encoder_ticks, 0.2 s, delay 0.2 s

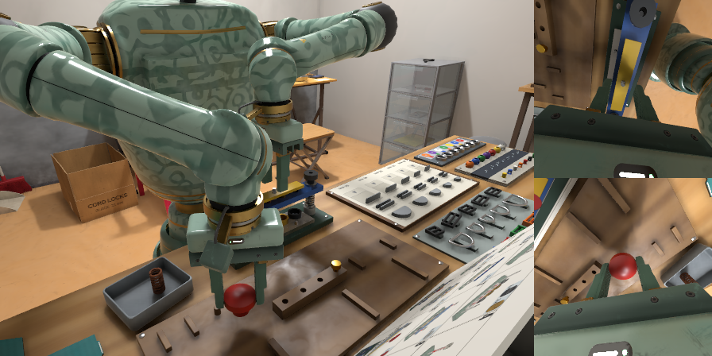R joints 111 32 -119 84 -101 81 -123, 562 -205 865, -2 0 -100, -53 -85 1, 42. L joints 109 10 -101 105 124 -95 31, 409 -17 922, 1 0 -100, -100 3 -1, 38. Torso joints 264. Base. Camera 857 -382 1199, -71 55 -43, 62 78 -2
3309,2411,695,3008,901,2970,643,42,3288,2161,903,3244,3455,969,2398,38,264,0,0,2048

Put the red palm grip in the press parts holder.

3266,2405,691,2991,883,2928,667,58,3288,2163,903,3245,3454,969,2397,38,264,0,0,2048
